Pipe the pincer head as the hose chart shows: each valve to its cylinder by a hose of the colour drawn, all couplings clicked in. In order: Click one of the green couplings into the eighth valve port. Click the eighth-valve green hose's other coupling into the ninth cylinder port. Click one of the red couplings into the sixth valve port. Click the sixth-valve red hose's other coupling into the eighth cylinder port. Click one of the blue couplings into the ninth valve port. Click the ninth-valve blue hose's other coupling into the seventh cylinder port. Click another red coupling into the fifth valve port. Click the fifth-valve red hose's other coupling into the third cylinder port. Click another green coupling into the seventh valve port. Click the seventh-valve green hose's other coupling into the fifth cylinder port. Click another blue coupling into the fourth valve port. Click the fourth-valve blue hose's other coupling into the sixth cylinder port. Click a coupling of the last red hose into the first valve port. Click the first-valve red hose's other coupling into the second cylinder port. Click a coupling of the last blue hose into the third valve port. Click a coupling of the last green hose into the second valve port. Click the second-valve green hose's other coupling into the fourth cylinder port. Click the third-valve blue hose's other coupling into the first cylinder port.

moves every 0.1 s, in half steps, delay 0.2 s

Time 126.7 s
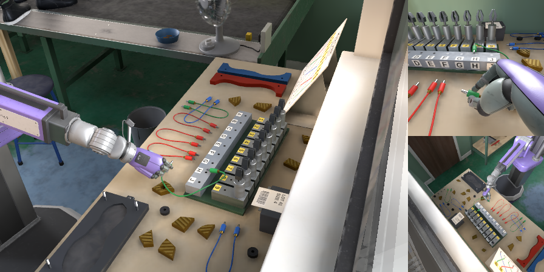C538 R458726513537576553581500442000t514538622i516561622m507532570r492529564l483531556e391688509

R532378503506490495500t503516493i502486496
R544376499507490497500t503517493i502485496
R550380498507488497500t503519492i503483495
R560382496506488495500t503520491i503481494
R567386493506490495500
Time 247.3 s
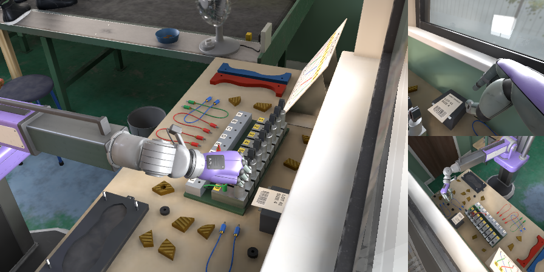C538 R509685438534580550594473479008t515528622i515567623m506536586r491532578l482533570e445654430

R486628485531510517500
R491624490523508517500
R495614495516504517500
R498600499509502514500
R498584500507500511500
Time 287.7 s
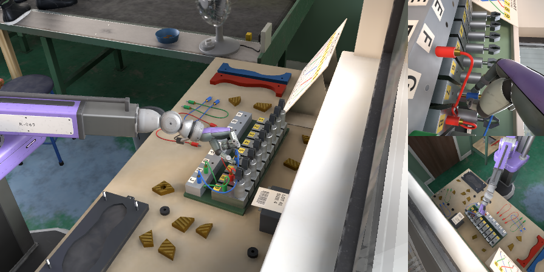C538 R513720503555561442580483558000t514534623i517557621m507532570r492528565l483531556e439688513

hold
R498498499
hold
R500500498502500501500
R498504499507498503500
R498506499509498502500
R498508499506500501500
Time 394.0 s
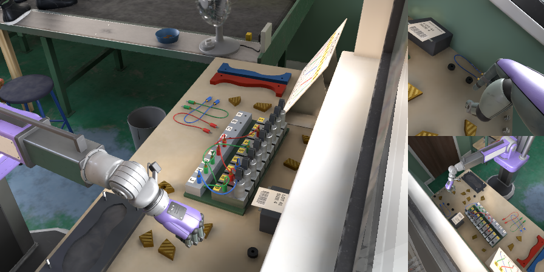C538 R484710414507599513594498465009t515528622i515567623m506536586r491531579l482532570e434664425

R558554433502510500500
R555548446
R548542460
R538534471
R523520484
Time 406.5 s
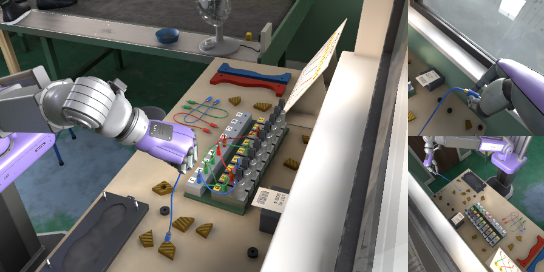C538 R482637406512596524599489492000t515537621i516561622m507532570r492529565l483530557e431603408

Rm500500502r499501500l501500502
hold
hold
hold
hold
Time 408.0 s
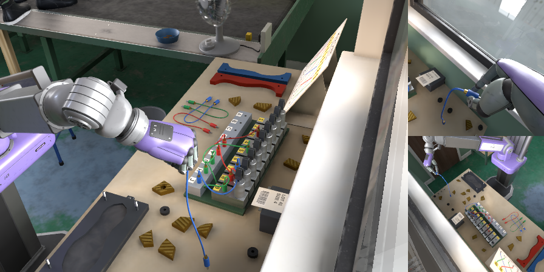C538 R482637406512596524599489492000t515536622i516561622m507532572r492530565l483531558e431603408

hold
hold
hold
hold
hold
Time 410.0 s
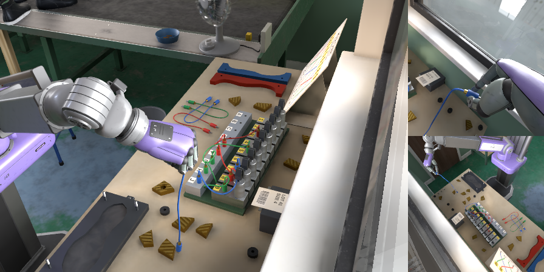C538 R482637406512596524599489492000t515536622i516561622m507532572r492530565l483531558e431603408

R481484525497494503500
R463472552494488508500
R445470581492482510500
R438478596492480510500t502510496i501492498
R435488608492480508500t502511496i501491498m500500499r500500498
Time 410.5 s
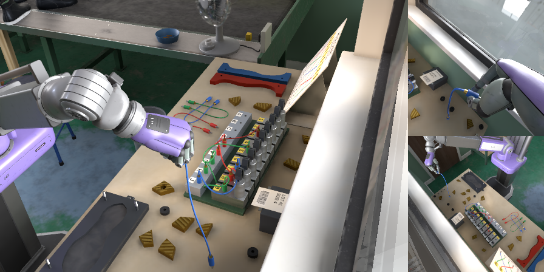C538 R478634412508597522600492497000t515536622i516561622m507532572r492530565l483531558e427598415

R436494613491480506500t502513495i501489497l501500500
R441498616491478504500t502514494i502487496
R448500619491478504500t502515493i502485496m500500499
R454502621493478504500t502516493
R461502624494478501500i502484495
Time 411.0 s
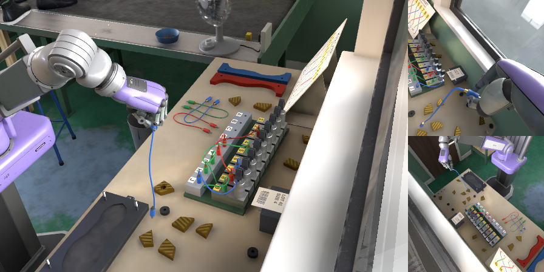C538 R463632439500599514599498515000t516537621i516561622m507532571r492529565l483531557e417596439

R467502625494476499500m500500499
R474500627494476499500
R481500630494476499500
R487500628494476499500
R495502628495476497500
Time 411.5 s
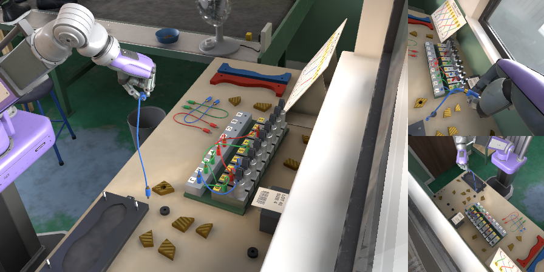C538 R454633470498600506594500534000t516538621i516560622m507532570r492529565l483531557e411598465

R503500629495476497500
R511500629495476497500
R519502627497476497500
R527504623497478497500
R532508622497478495500
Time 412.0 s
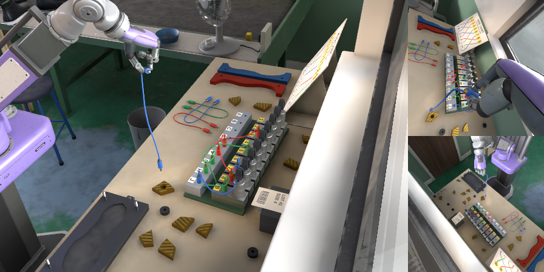C538 R455633505500600499584501554000t516538621i516560622m507532570r492529565l483531557e414598490

R536516621497476495500
R537528617497476495500
R537550604497476495500i502485496r500500498
R531572587496476493500
R514598560496474491500
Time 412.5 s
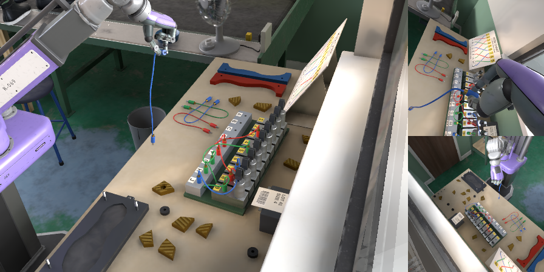C538 R464638532503600495574501568000t516538621i516560622m507532570r492529565l483531557e424603513

R498614533496474491500
R479622509496474491500t502517492i502486496
R468622495496472491500
R460622489496470493500
R464620486497468495500
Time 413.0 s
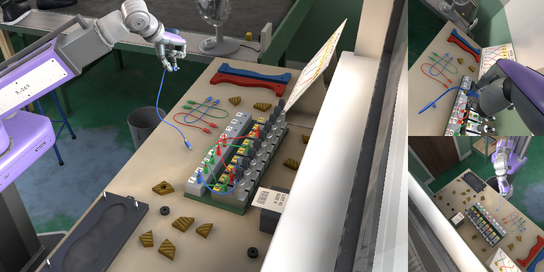C538 R465665543511599492557500582000t516537621i516560622m507532570r492529564l483531557e423627518

R469620483499464496500
R479622482499462496500
R492622483500458500500
R507620486501454504500
R526618488502450508500
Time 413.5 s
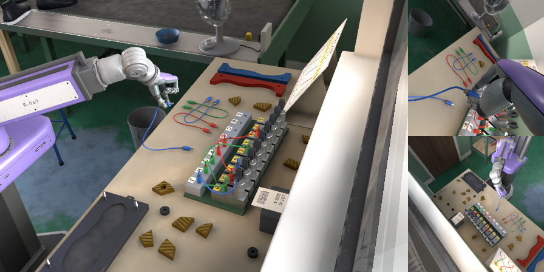C538 R458699539518598495526500597000t515537621i516560622m507532570r492529564l483531557e421653511

R540616489500448510500
R550606493499450513500
R548596495499456513500
R537578500499468513500
R525562500498478511500
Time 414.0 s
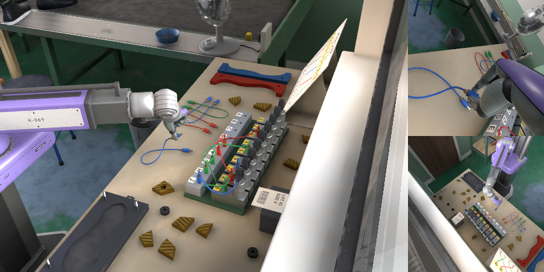C538 R466725537511599501487500599000t515537621i516560622m507532570r492529564l483531557e446676509

R512540499497488507500
R506526499497494505500
Rt502514495i503484495
R501518496
hold
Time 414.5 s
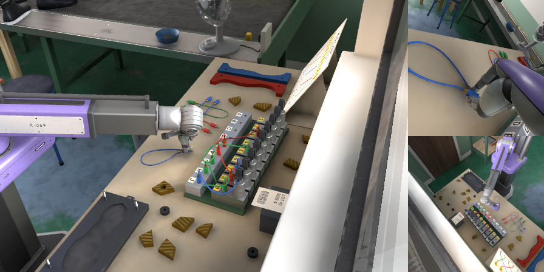C538 R471736538503600502472499596000t515538621i516560622m507532570r492529564l483531557e456683510

hold
hold
R497496497499510494500
R494470499499522488500
R489436507500538484500
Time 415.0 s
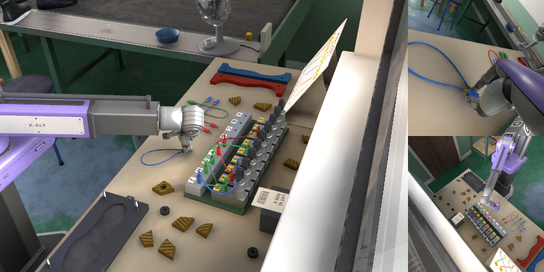C538 R471735538505600502476499597000t516537621i517560622m507532570r492529564l483531557e455683510

R485410514500546484500t501510496i501490497
R485404522499554486500t501509497i500492498
R487406532500556490500t501510496i500490497
R492404543500558492500t501512495i501488496
R496404552499556494500t502514494i502486496
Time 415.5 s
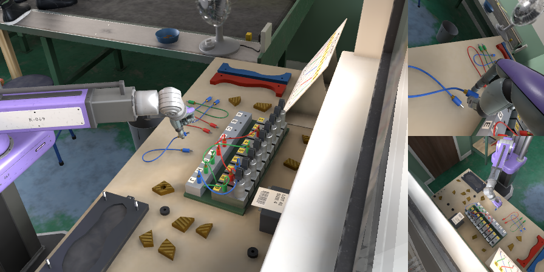C538 R469714543515599497519500598000t515537621i516560622m507532570r492529564l483531557e436666513

R501412567500552498500t502515494i502485496
R509426582502544500500t503515494
R518462596502528501500
R525504597503508503500
R522554575503482503500
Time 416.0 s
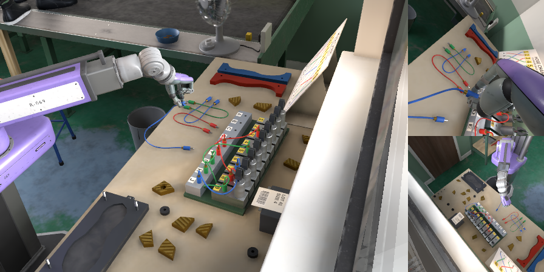C538 R470697560514599491552500586000t515536622i516559622m507532570r492529564l483531557e428651532

R514586544502462501500
R502602510502448501500
R495602487502442501500
R491596469503442505500
R487588462504446507500t502517493i502487496
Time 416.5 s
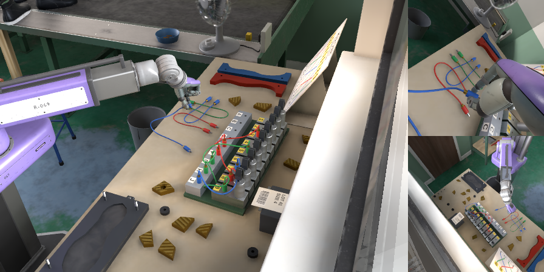C538 R474717570513599496523501597000t515536622i516559622m507532570r492529564l483531557e440667537

R487578462503454512500
R488566468501462512500
R493548477498476511500
R495532487498486509500
R496516493
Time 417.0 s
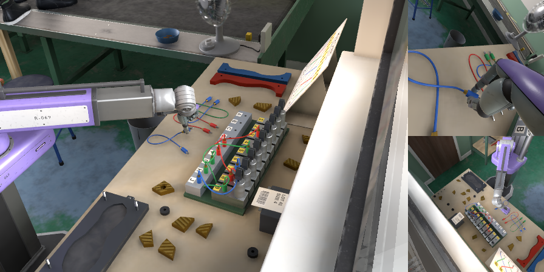C538 R471736563506600501487500599000t515536622i516559622m507532570r492529564l483531557e451683530

hold
hold
R498500499500500500500
hold
hold
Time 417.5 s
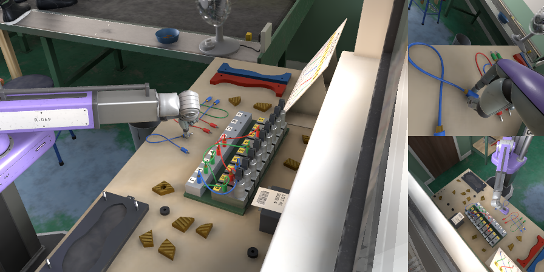C538 R471738562503600501484500599000t515536622i516559622m507532570r492529564l483531557e452685530

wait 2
Rt502509497i501493498r500500499
R500498498t500501500i500499500r500500499l501500500
Rt500499500i500501500r499500500l499500500
R498496499t500499500r499500500l499500500
R498494499t500499500r500500499l500500501
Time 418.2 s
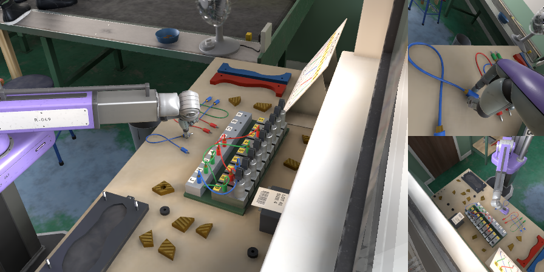C538 R471738562503600500484500599000t515536622i516560622m507532570r493529564l483531557e453685530

R498490499t500499500i500501500r501500500l501500500
R496478499500504498500t500495500i499504501
R491468498497510497500t500493500i499507501m500501508r500500506l500500502
R492470500492522500500t500495500i499505501m500501506r499501506l500500508
R494480499488534503500t500497500m500502511r499501509l500500510
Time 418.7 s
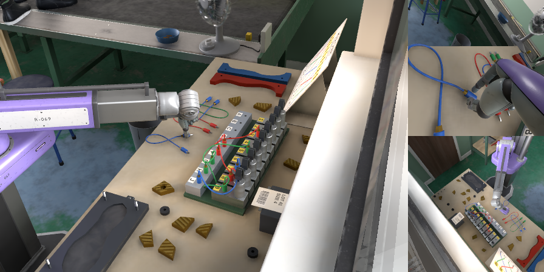C538 R470735562504600500486500599000t515532622i516563622m507532570r493529565l483531557e450681530

R494486501487544505500m500502506r499502508l500501509
R494488501487550505500m500502506r499501506l500501506
R494488501487554505500m499502506l500502505
R494488499489556505500r500500502l500501502
R491488498492556502500l500501502
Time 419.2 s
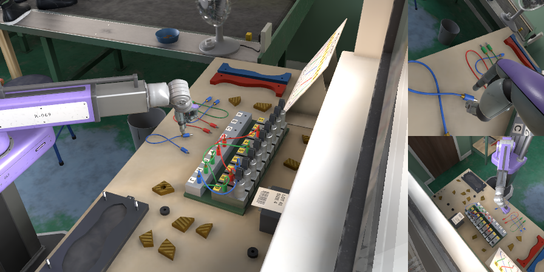C538 R469731562497599488525512596008t515528622i515567623m507535583r491531577l482532569e442676534

R491490498494556501500m500501502
R491490498496556501500
R491490498498556500500
R491490496502558500500
R491492496503558497500
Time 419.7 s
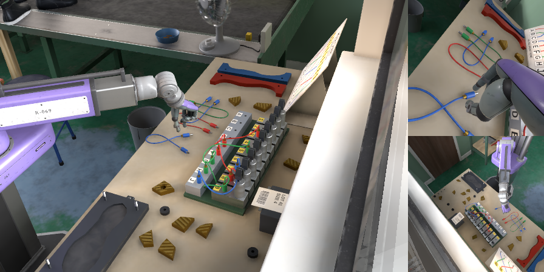C538 R467728562488598487567518572009t515528622i515567623m506537587r492531579l482532570e432673538

R491492496505556497500
R490492494505556497500
R490494494507558496500
R488494494509556496500
R488494494511556495500
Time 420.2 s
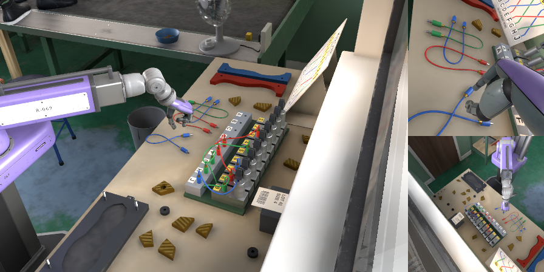C538 R465727561486599497592514537009t515528622i515567623m506537587r492531579l482532570e423673541

R488494494513556493500
R488494494512556491500
R488496494514556491500
R493496497514554491500
R500498502516554490500
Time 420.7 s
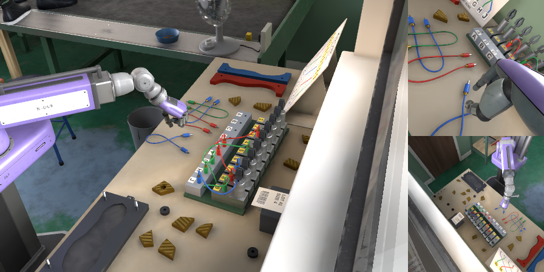C538 R463726561494599512599507490009t515528622i515567623m506537587r492531579l482532570e413674544

R505498505516554488500
R507498504515554486500
R505498505517554484500
R501500504516552482500
R495502503516552480500
